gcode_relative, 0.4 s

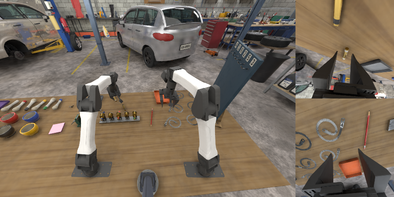R 404 -140 131, 5 4 -100, -1 100 4, 75. L 574 281 42, 37 18 -91, -48 88 -2, 41. Camera -77 0 651, 73 0 -68, 0 -100 0

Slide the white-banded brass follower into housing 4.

T2 G91 G1 X9.3 Y11.3 Z-7.6 A0.5 B0.8 C1.0 S41.3
